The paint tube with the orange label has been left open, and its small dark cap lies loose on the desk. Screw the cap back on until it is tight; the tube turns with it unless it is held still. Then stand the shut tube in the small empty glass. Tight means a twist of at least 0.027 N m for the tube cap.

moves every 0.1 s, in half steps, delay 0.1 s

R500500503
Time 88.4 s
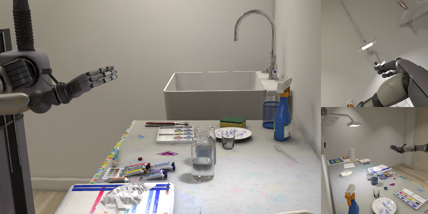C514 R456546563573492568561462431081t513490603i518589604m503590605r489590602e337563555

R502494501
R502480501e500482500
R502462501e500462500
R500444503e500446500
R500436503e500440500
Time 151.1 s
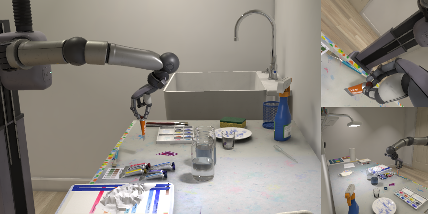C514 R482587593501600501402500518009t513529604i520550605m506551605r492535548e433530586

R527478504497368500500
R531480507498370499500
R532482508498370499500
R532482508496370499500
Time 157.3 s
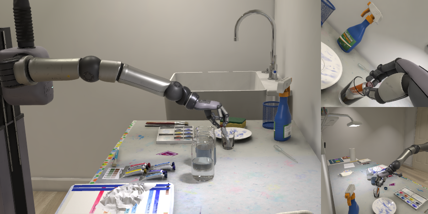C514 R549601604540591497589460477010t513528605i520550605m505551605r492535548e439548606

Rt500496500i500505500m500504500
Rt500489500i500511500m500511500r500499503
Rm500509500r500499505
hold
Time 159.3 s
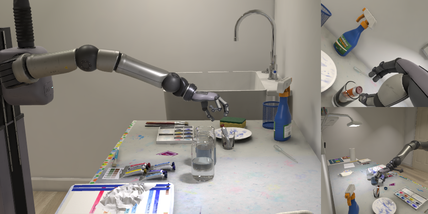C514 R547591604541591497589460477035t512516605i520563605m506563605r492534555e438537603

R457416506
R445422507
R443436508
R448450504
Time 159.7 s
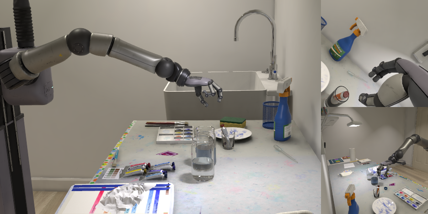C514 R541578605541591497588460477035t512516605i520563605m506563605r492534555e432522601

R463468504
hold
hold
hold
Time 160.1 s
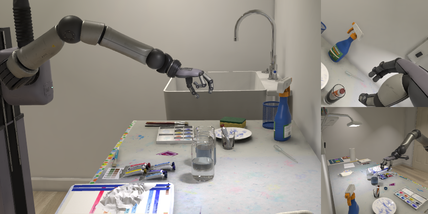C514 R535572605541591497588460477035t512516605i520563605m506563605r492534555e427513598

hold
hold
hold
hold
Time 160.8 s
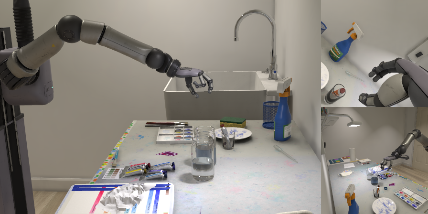C514 R534572605540591497589460477035t512516605i520563605m506563605r492534555e427513598

done
